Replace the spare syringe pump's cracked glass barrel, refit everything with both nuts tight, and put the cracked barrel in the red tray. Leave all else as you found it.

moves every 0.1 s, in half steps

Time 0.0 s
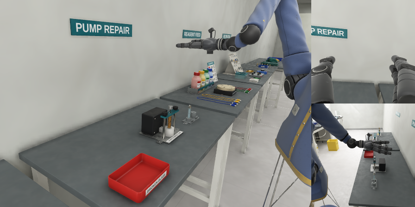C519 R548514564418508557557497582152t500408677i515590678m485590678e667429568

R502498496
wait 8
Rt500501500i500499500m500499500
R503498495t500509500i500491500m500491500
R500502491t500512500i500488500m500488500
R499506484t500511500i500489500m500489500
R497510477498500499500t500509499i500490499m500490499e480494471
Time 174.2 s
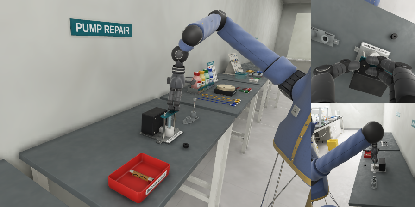C519 R530588493500600500463500407012t500482657i515516659m485516660e591478581

R505496498500600500500
R506496496500600500500t500512493i500490495m500489494e490520508
R504496495498598499500t500503499i500497499m500497499
R504496495498594499500t500499500i500501500m500501500e491518505
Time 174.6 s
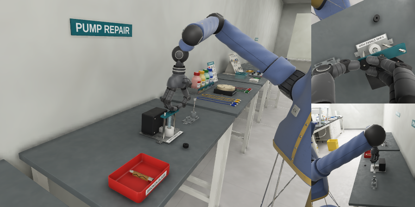C519 R530588493500600500415500447012t500482657i515517659m485517660e589482583

R503496497500562500500t500498500i500502500m500502500
R503496497501524498500t500497499i500502499m500503499e503490493
R503494497t500495500i500504499m500505499e510480492
R501492498500496500500t500495501i500505500m500505500e513476491
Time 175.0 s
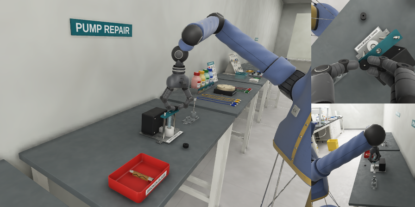C519 R530587492501600500402501481020t500478657i515520660m485521660e590480581

R502492501499464502500i500505500m500505500e511480494
R502494501499426502500i500503500m500502500e510482493
R500498500500406500500i500501500
R499498497500400500500m500499500e507486490
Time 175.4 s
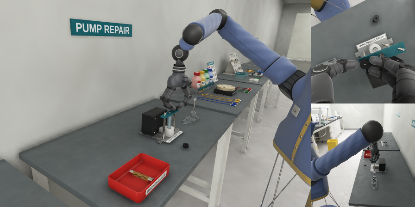C519 R530587493501600500419500441028t500474659i515525660m485525660e592476580

R498498499500400500500
R500496500501400503500e510482492
R500498500499402502500
R501496498500406500500
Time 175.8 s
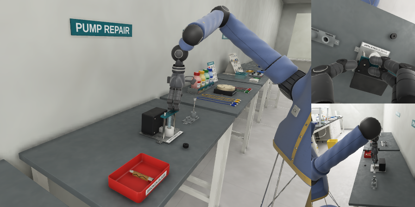C519 R530587493500600500479500402028t500474659i515525660m485524660e594472578

R499496497500408500500
R499498497500406500500
R499498497502402501500
R499498497501402503500
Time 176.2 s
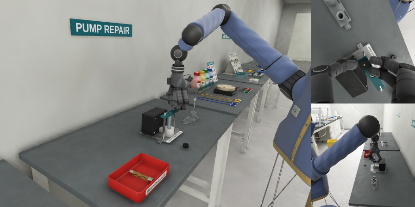C519 R529587493501600500546500411028t500474659i515525660m485524660e595469576

R500496496499400502500e509482486
R500496496500400500500
R501496494500400500500e509478480
R503498495500402500500
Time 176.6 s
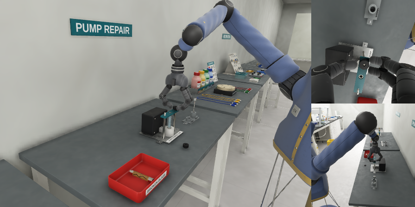C519 R529587492501600500594499465028t500474659i515525660m485524660e597465572

R502496496500400500500e513478482
R502498496499398502500
R502496496499396502500e514476480
R503496497500398500500
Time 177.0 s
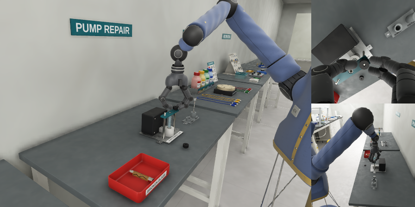C519 R529587492500600499593500537028t500474659i515524660m485524660e601459568

R504496495502396501500
R504498495499394502500e514478475
R504498495500396500500
R505498498500398500500
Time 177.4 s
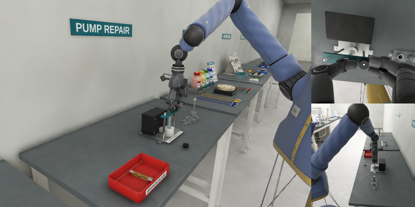C519 R529587491500600500541500591028t500474659i515524660m485524660e604454562

R505498498500398500500e515478478
R505496498499396502500
R503496497499394502500
R503498499500396500500e513478471
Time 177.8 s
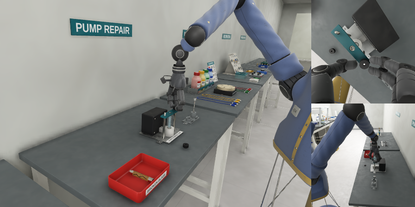C519 R530587491500600500467500594028t500474659i515524660m485524660e607449557

R502498501500398500500
R504500500500416500500t500505500i500496500m500495500
R504502500500454500500e498502499
Ri500496500
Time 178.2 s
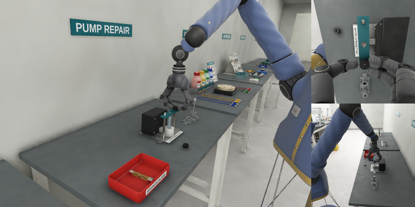C519 R530587492501600500421501562022t500478659i515522660m485521660e610445553

Rt500503500i500496500m500495500e491510511
R501498498t500499500i500496500m500495500
Rt500498500i500500501
Rt500502498i500498499m500499499
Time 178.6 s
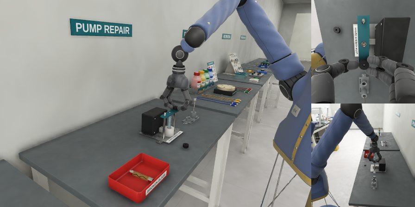C519 R530587492501600499421501561018t500478659i515519660m485517660e609446554

Rt500511494i500492496m500493496
Rt500518489i500486492m500487492
Rt500514492i500489494m500489494
R502496496500504500500t500514493i500488495m500488495
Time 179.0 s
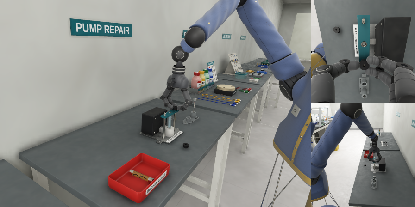C519 R530588492501600500421501561013t500481657i515518658m485515658e609446554

R500496496500536500500e468544549
R501496494500576500500t500515492i500487494m500487494e439590595
R499498497500596500500t500516491i500485493m500485492e441588585
R497498497500600500500t500518489i500483491m500483491
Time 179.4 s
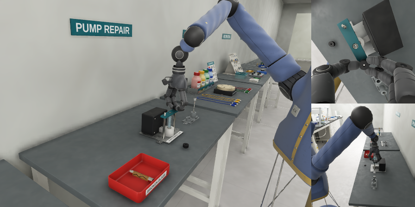C519 R530588492500600499463501593012t500481658i515517659m485514659e601459568

R498496495503600499500i500484492m500485492
R497496497501602498500
R497496497500602500500e483528518
R498498499500602500500
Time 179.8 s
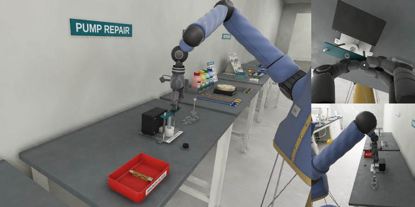C519 R530588491500600500534500594012t500482658i515517659m485514659e597465572

R498496499500602500500e484526515
R497496501500602500500
R499496502500600500500e486526516
R499496502500602500500
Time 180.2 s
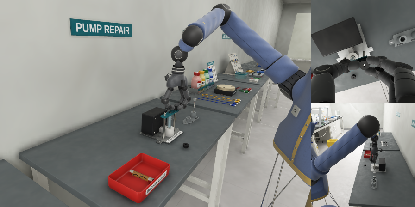C519 R529588492500600500588500547012t500482658i515517659m485514659e594470575

R499498502501602498500e492514507
R501496503500598500500e496508505
R501496503500594500500
R503496503500596500500e489522515
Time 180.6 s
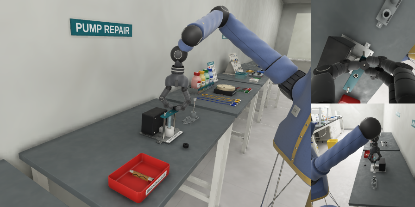C519 R529588492500600500598500478012t500482658i515517659m485514659e593473577

R503496503500598500500
R504496502500600500500e489524515
R505496503500602500500e491522514
R505496503500594500500e504494500
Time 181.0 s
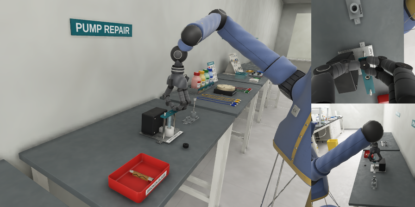C519 R529588493500600500559500419012t500482658i515517659m485515659e591476579

R506496501500588500500e508490497
R506496501500580500500
R506496501500572500500e495516511
R506496501500560500500
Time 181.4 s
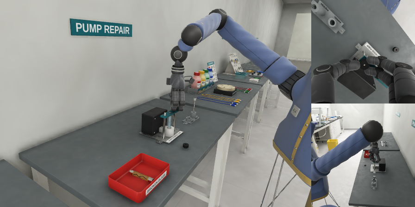C519 R529588493500600500508500400012t500482658i515517659m485515659e592476579

R507496499500550500500e499500502
R507496499500534500500e505492498
R505496498
hold
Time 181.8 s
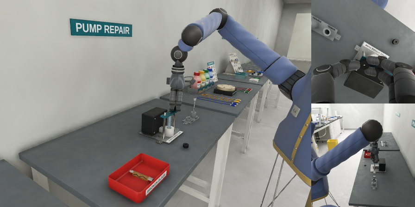C519 R529588493500600500489500401012t500482658i515517659m485515659e592475579

hold
Rt500512494i500490495m500490495
Rt500502499i500498499m500498499
Rt500499500i500501500m500501500
Rt500497500i500502500m500502500
Rt500497500i500503500m500503500
Rt500495500i500505500m500507500
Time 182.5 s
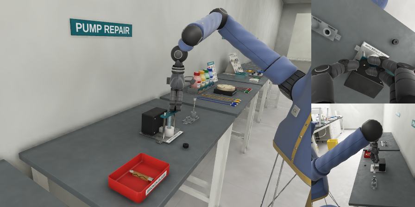C519 R529588493500600500489500401019t500478658i515521660m485518660e592475579

Rt500495500i500506500m500508500
Rt500497500i500503500m500507500
Rm500503500
hold
Rm500499500
hold
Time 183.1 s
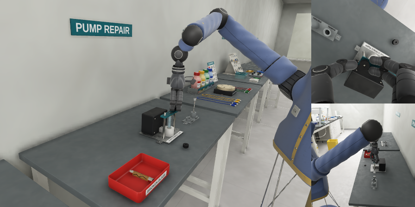C519 R530588493500600500489500401028t500474658i515525660m485525660e592475579

hold
R503484499
R503472499
R503462495500498500500
R505462489500490500500t500499500i500501500m500501500
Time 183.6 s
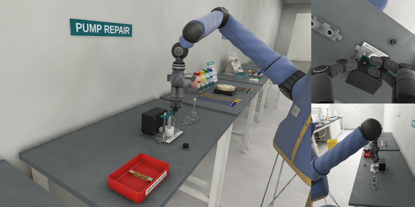C519 R530584493500600500489500401028t500474658i515525660m485524660e594473579

R508470473500466500500e506478478
R512482455500440500500e499474464
R517496439500420500500e492478455
R520506432500408500500e488482450
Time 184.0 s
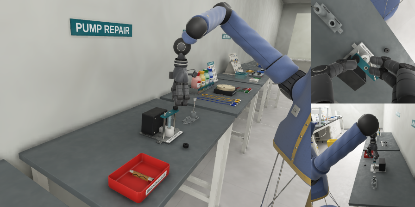C519 R532579485500600500528499404029t500474658i515525660m485525660e594468572

R520514432500404500500e486486449
R519518430500404500500e484488449
R520526432499404502500e482492448
R519532430499402502500e481494445
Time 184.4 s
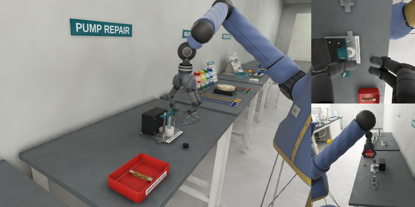C519 R535584471500600500583500445029t500473658i515525660m485525660e591464560

R519540430500404500500e478500443
R520550432500408500500e473506444
R516560446498426499500e470514455
R512566464497448501500
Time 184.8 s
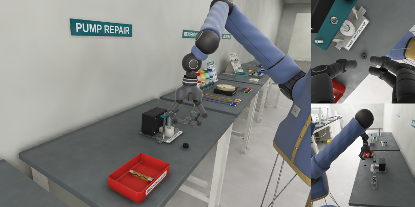C519 R538593458500600501600500501030t500473658i515525660m485525660e586464547

R507574481497472501500
R503572493
R502558496
R503536499e483522494
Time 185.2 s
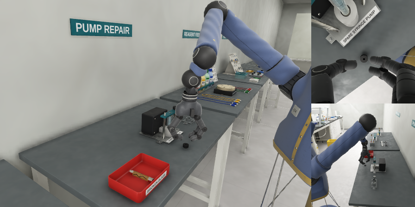C519 R539608455501600500598500519030t500473658i515525660m485525660e579472545

R503516499
hold
hold
hold
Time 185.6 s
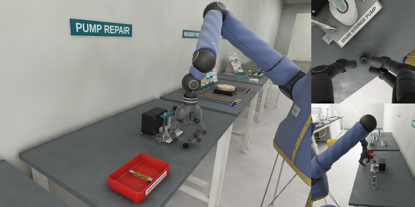C519 R539612455500600499598500519030t500473658i515525660m485525660e578473544

R501506498
R501514498502500501500
R501522498
R503524499
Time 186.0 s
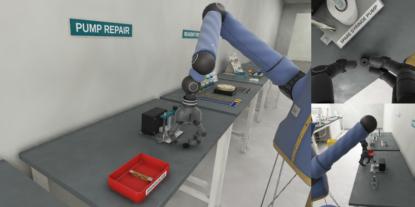C519 R539615455500600500598500519030t500473658i515525660m485525660e577474543

R503522499
R503516499
R501508498
hold
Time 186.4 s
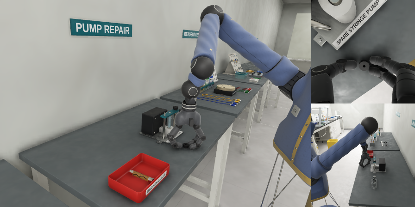C519 R539619455500600500598500519029t500473658i515525660m485525660e575477543

Rt500504500i500496500m500496500
Rt500505500i500495500m500495500
hold
Rt500503500i500495500m500495500
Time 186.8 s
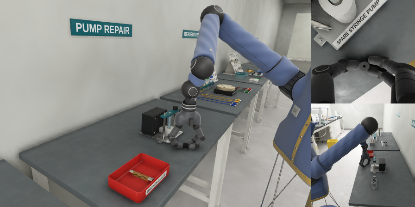C519 R539619455500600500598500519021t500478658i515521660m485521660e575477543

Rt500502500i500495500m500495500
Rt500502500
Rt500498500i500495500m500501500
Rt500501499i500499499m500499499
